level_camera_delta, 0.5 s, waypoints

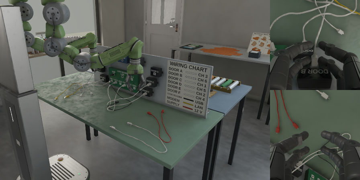R 0 479 1222, 0 100 1, -100 0 -8, 24, tips 18 -20 147, 18 20 147, -18 20 147, -18 -20 146. L -318 517 1722, 6 100 6, -74 0 67, 10, tips 19 14 146, 18 -12 145, -18 -16 146, -18 15 146. Base. Camera 665, 0 37 93, 100 0 0

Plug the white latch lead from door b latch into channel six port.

R500500500t500499500i500501500m500500500r500500500 L469457468497500503514t500507501i500492501m500495501r500506501 B500500500
